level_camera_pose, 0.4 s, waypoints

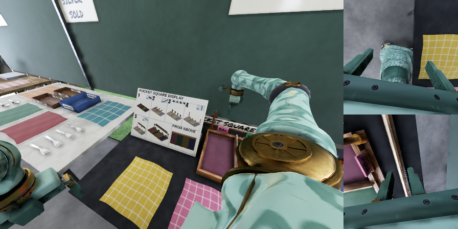R 370 409 615, 1 100 -1, 41 0 91, 30. L -305 377 97, 0 100 0, 64 0 77, 110. Base. Head -50 35. Camera 1338, 0 57 82, 100 0 0
R593602404501600499541500591030 L424594274500600500564500577110 B500500500 E500500

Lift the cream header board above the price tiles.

R592624402501600499540501592030
